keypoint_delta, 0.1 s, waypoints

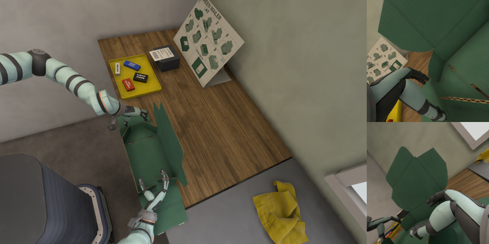R -17 705 184, -39 0 92, 92 -10 38, 64, tips 17 2 105, 18 79 106, 6 78 105. L -106 738 428, 3 100 1, -90 3 -44, 75, tips 13 5 104, 18 -83 105, 4 -82 105. Base. Camera 1557, 12 85 51, 99 -14 0

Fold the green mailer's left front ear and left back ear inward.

R501507499496497498504498501t495500500i500499499m497500500 L513501472498500496505498502t500500501i500500500m500500500 B500500500
